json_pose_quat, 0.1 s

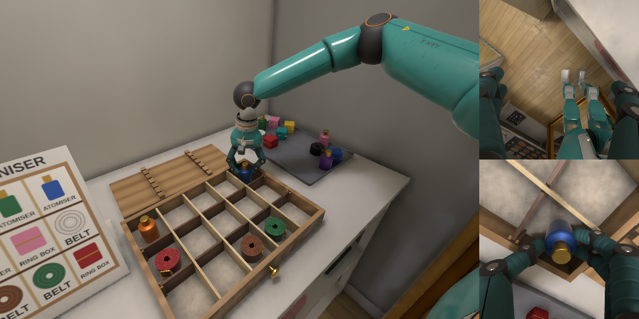R 421 -505 902, 2 0 -100, 100 1 2, 32, tips 0 -25 145, 12 24 147, -12 25 146. L 465 200 1059, 1 0 -100, 0 -100 0, 126, tips 0 75 145, 12 -74 147, -12 -74 147. Base. Camera 339 27 1323, 15 -80 -58, -98 -17 -2
{"right": {"position": [0.421, -0.505, 0.902], "rotation": [0.008, 0.703, 0.711, 0.007], "gripper": 0.032, "thumb": [0.000, -0.025, 0.145], "index": [0.012, 0.024, 0.147], "middle": [-0.012, 0.025, 0.146]}, "left": {"position": [0.465, 0.200, 1.059], "rotation": [0.000, 1.000, 0.000, 0.003], "gripper": 0.126, "thumb": [0.000, 0.075, 0.145], "index": [0.012, -0.074, 0.147], "middle": [-0.012, -0.074, 0.147]}, "base": [0.000, 0.000, 0.000]}

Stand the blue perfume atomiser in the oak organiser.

{"right": {"position": [0.421, -0.505, 0.900], "rotation": [0.008, 0.702, 0.712, 0.008], "gripper": 0.037, "thumb": [0.000, -0.028, 0.146], "index": [0.012, 0.027, 0.147], "middle": [-0.012, 0.028, 0.147]}, "left": {"position": [0.465, 0.201, 1.059]}}
